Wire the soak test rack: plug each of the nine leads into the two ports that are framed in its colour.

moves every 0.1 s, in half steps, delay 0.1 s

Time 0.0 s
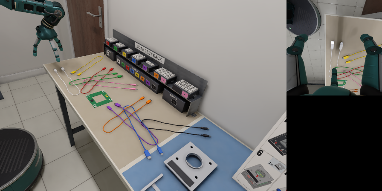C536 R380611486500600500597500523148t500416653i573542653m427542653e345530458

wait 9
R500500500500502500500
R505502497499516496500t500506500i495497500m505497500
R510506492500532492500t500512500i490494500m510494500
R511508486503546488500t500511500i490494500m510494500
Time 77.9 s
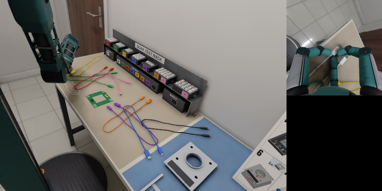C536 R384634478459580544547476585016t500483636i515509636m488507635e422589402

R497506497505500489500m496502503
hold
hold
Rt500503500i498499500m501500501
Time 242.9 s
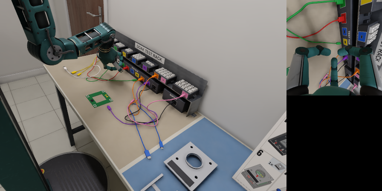C536 R480613462549581533587452488021t500481636i516509636m484509636e426560389

R543472411472488492500
R543474409472486492500
R543480409470484491500
R543494411467484488500
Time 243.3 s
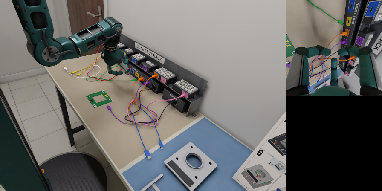C536 R489607442551583522584446508021t500481636i516509636m484509636e425560388

R542514416466484489500
R531548439469486503500
R518578464472492520500
R508586483477496530500
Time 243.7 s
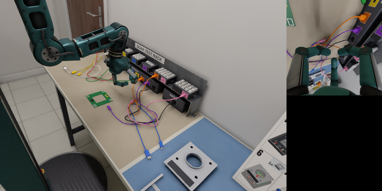C536 R496613426550586509582450529021t500481636i516509636m484510636e427560389

R504576493481498529500
R501556496486500523500
R501538496489500517500
R500518497
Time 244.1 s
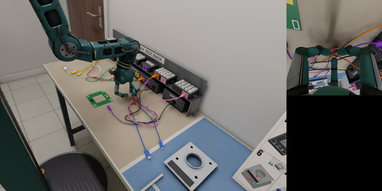C536 R497629424532595497589471535021t500481636i516509636m484510636e438558396

hold
R500500500501500501500
hold
R500500500500500500500
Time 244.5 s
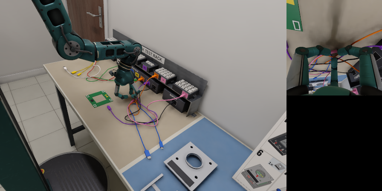C536 R497630423529596496590474536021t500481636i516509636m484510636e441557397

hold
R501504499499500504500
R504508496496500510500
R507510493493500516500
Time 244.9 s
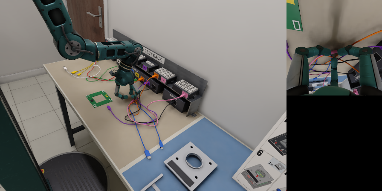C536 R497631423527596495590476536021t500481636i516509636m484510636e442557398

R508514491493500519500
R507516493496500516500
R504518496497500509500
R500516497
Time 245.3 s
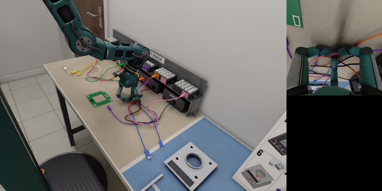C536 R498634421516598491592488537021t500481636i516509636m484509636e450554402

R499512499
R499508499m500500501
hold
hold
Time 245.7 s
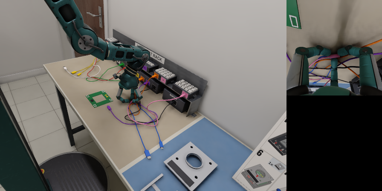C536 R498636421516598491592489537021t500481636i516509636m484509636e452553403

R500504500t500502501i498499500m501499501
Rt500504501i496498500m504498501
Rt500504501
Rt500504501i501500500m499500500
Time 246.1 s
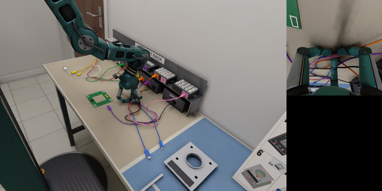C536 R498636421516598491592489537016t500484636i514508637m486508637e452553403

Rt500504501
Rt500504501
R501504501t500504500
Rt500504500
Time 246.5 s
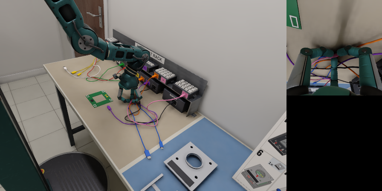C536 R498636421515598491592489537013t500490636i515509636m485509636e452553403

Rt500504501
R500502500t500500499i499499500m502499500
R499496499t500501498i495497498m505497498
R497490497t500503497i493496496m508495496
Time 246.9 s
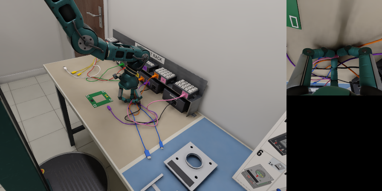C536 R498636421516598491592489537012t500492636i514508636m485509636e452553403

R493484493i495497497m507496496
R489482492t500503498i497498498m505497497
R491488495
Ri498499499
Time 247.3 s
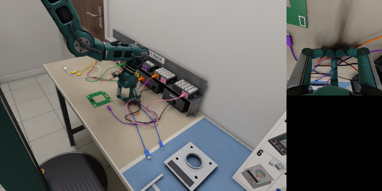C536 R496633420516598491592489537008t500492636i511506634m486508636e449555401

hold
hold
hold
hold
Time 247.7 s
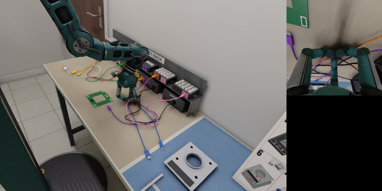C536 R496633420516598491592489537008t500491636i511506634m486508636e448555400

hold
R499500501500498500500
R493500513500488500500
R486500526500474500500
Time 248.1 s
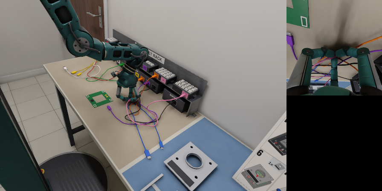C536 R496633420516598491592489538008t500491636i511506634m486508636e448555401

R478500537500462500500
R471502544500454500500
R471502547500450500500
R471502547499448501500
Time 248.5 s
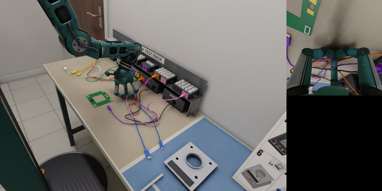C536 R491633429518598496576489564008t500491636i511506634m486508636e445555403

R471502547499448501500
R474502547500452500500
R478504537500462500500
R484510526500472500500
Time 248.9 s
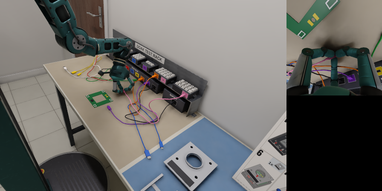C536 R485634439518598502548490587008t500492636i511506634m486508636e442556406

R492518514501486501500
R499522504501496501500
R500514500
R500508500501500499500
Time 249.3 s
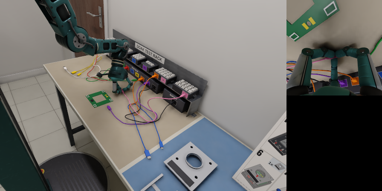C536 R483637442517599504539490591008t500492635i511506634m486508636e441555408

Rt500503499i497499499m506496497
Ri497498498m507496497
R501500501t500504499
hold
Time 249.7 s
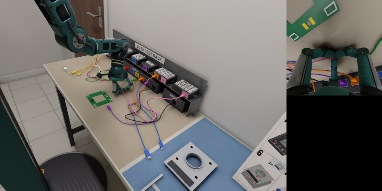C536 R483636442517598504539489591008t500492635i510506634m486508636e441555408

Ri496498498m507496496
hold
R500500500500500500500
hold
